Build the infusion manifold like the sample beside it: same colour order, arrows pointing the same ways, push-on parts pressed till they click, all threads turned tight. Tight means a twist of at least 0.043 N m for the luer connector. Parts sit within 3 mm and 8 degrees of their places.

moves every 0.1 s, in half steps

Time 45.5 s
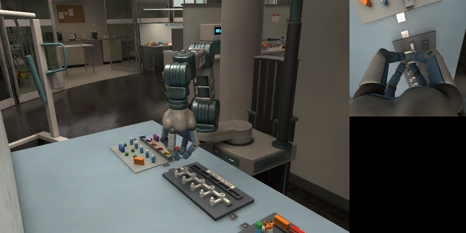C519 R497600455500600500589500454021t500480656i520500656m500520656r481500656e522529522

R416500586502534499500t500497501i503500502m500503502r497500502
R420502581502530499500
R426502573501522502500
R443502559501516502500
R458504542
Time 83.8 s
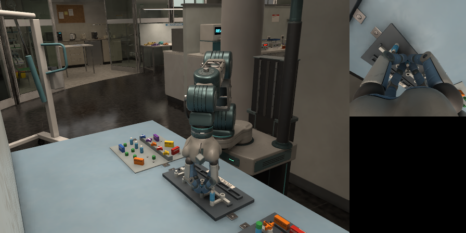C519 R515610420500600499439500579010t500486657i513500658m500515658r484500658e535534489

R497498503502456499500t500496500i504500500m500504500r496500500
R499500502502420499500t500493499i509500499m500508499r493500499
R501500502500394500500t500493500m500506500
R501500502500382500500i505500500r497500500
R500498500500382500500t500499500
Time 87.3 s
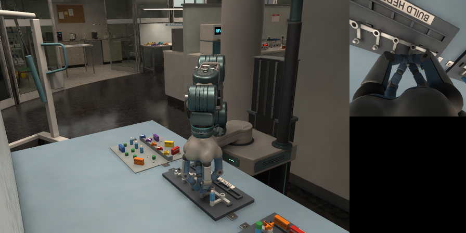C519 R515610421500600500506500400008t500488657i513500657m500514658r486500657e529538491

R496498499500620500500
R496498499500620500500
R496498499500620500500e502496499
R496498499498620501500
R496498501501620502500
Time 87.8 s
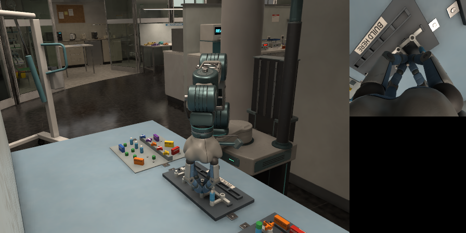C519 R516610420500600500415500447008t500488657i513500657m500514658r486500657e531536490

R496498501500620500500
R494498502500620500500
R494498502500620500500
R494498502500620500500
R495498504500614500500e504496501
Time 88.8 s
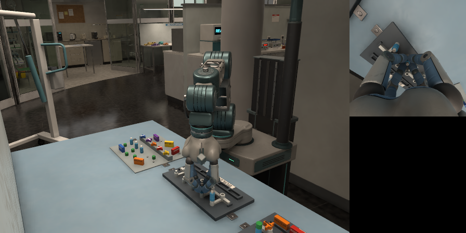C519 R515610420500600500436500577009t500486657i513500657m500513657r486500657e534534489

hold
Rt500506497i490500495m500491495r510500495
Rt500499500i499500500m500500501r499500500
Rt500498500i502500500m500502500r498500500
R498500501t500496500i504500500m500504500r496500500
Rt500494499i508500499m500509499r493500499
Rt500493500r494500500
Rt500496500i505500500m500505500
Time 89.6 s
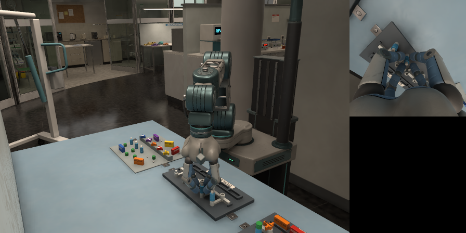C519 R515610421500600500436500577023t500478657i520500657m500521657r479500657e534535489

Rt500499500
R500496500
R500488500
R500474500
R501462502500498500500
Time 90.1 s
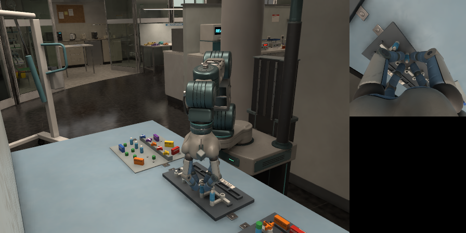C519 R515607421500600500436500577026t500477657i522500657m500522657r478500657e534534489

R490454516500486500500
R472456540500468500500
R455466564500450500500
R445480580500434500500
R442492583502426499500
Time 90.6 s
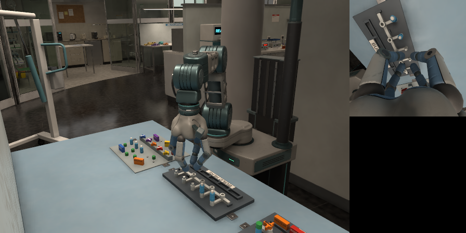C519 R505598434500600499411500545026t500477657i522500657m500522657r478500657e531531500

R443498580502422499500
R448500575500422500500
R453500571500422500500
R454500568502420499500
R455500566502420499500
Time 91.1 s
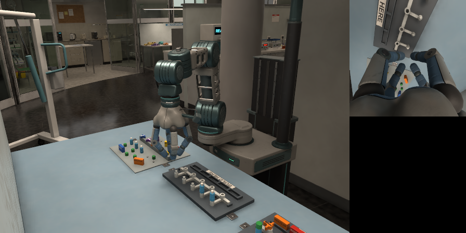C519 R492598453500600500403500475026t500477657i522500657m500522657r478500657e526528516

R455500566500422500500
R455498564500422500500
R453500565502420499500
R453500565502420499500
R452500569500422500500
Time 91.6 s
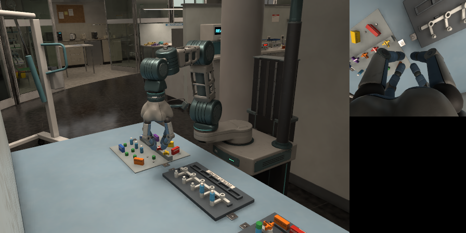C519 R480598470500600500443500418026t500477657i522500657m500522657r478500657e522527528

R451498573500422500500
R448500577500422500500
R443500580500422500500
R443502580500428500500
R446506577500440500500
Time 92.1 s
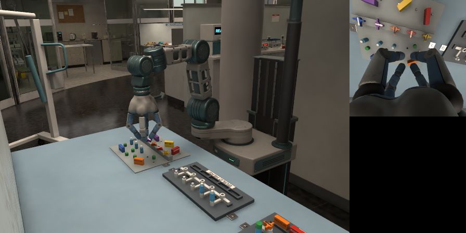C519 R466598491501600499506499400026t500477657i522500657m500522657r478500657e518527540

R457510563501456502500
R469514543501476502500
R484514524502490501500
R494512508
R500508500
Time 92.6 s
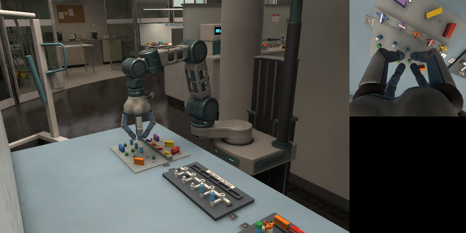C519 R460602499500600500522500403026t500477657i522500657m500522657r478500657e515528544

R502504499500500500500
R500502500
hold
hold
hold
R504520505e497502509
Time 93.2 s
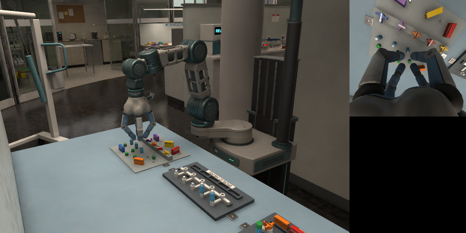C519 R460602499500600500522500403026t500477657i522500657m500522657r478500657e515528544

R507540508
R505552509
R501550504
R501542502
R501530502
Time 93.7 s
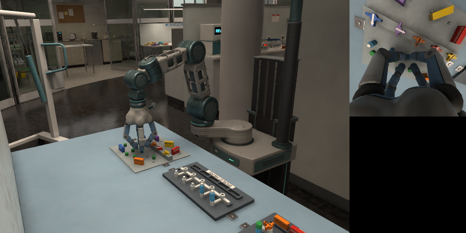C519 R461614500500600500522500403026t500477657i522500657m500522657r478500657e514528545

R500518500
R499510498t500504500i496500500m500496500r505500500
R500504500
R500502500t500504500i496500500m500496500r505500500
Rt500504500i496500500m500496500r505500500
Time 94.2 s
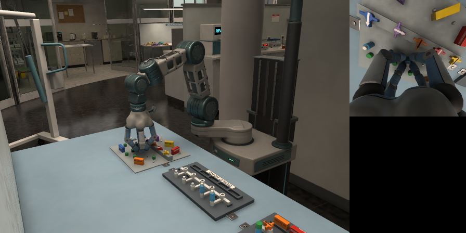C519 R461617500500600500522500403019t500481657i519500657m500519657r482500657e513528544

Rt500504500i496500500m500496500r505500500
Rt500504500i496500500m500495500r505500500
Rt500504500i496500500m500495500r505500500
Ri501500500m500501500r500500499
Rt500504498i493500496m500493496r508500496
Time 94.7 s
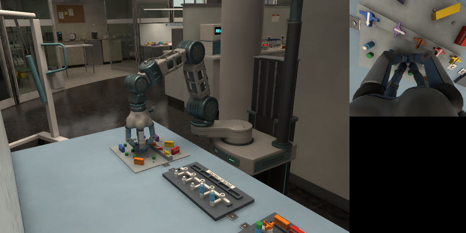C519 R461616500500600500522500403011t500486658i516500658m500515658r486500658e513528544

Rt500508494i485500491m500485491r515500491
Rt500510494i482500490m500482490r518500490
Rt500509495i484500492m500484491
Ri484500492m500484491
Ri484500491m500483491
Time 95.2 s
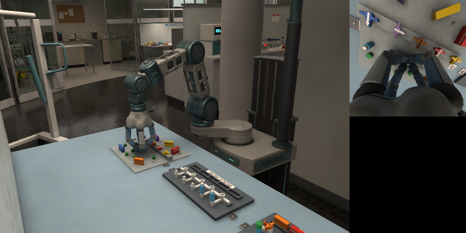C519 R461617500500600500522500403008t500487656i514500657m500514657r487500657e513529544

Rt500509495r517500490
Ri483500490m500483490
R500496500t500510495i482500490m500482490r518500489
R500488500
R500476500r519500489
R500462500
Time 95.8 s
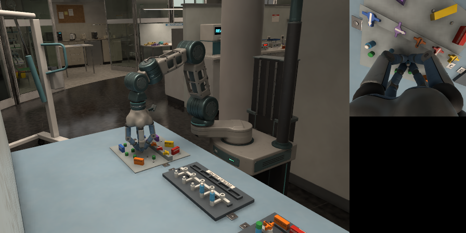C519 R461615500500600500522500403008t500487656i514500657m500514657r487500657e514528545

R505448494500494500500
R512432484500482500500
R528432460500466500500
R546448432500452500500
R560472410500438500500
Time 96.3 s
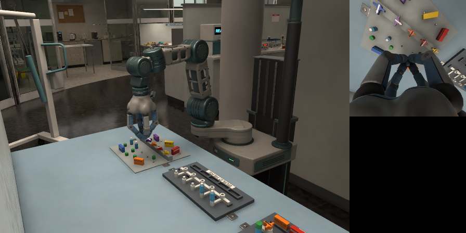C519 R466599493500600500543500410008t500487656i514500657m500514657r487500657e517527543

R564490403502430499500
R565498405500426500500
R564500407499424498500
R562500410499422498500
R560500410500422500500
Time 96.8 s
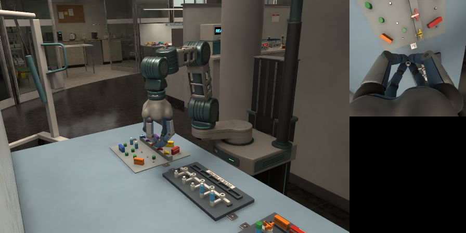C519 R481597470500600500587500450008t500487656i514500657m500514657r487500657e518529530

R562500408500424500500
R564500407500424500500
R565502405498426499500
R564502403498432499500
R560506410498442501500m500481489
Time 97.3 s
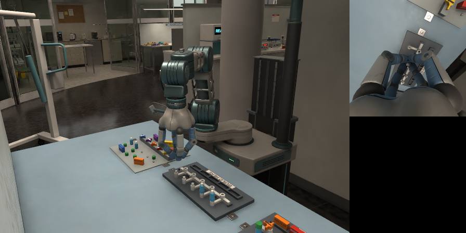C519 R500598444500600500598500522008t500487656i514500657m500514657r487500657e521532512

R553514421498454501500
R541520442500470500500
R523524466500484500500
R512522484
R503514495
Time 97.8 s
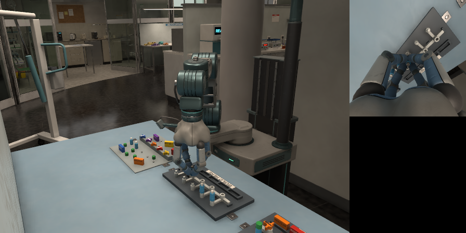C519 R509603430500600501589500546008t500487656i514500657m500514657r488500657e524536500

R500508500
hold
R500502500
hold
hold
hold
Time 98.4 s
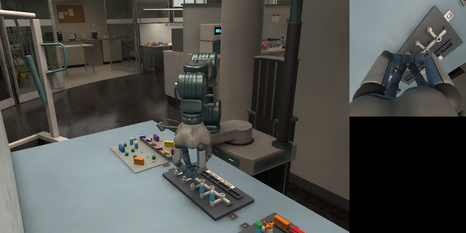C519 R509604430500600500589500545008t500487656i514500657m500514657r488500657e524537500

R500516500
R499530498
R500530500
R500520500
hold
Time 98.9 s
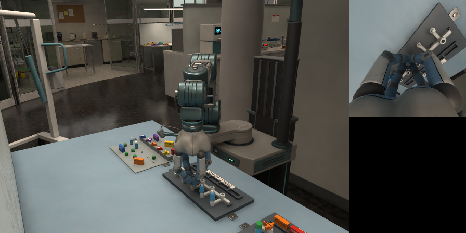C519 R509610430500600501589500545008t500487656i514500657m500514657r488500657e523537500

hold
hold
R499500498500514500500
R499502498500536500500
R500502500498570501500i481501489m501481489r518501489
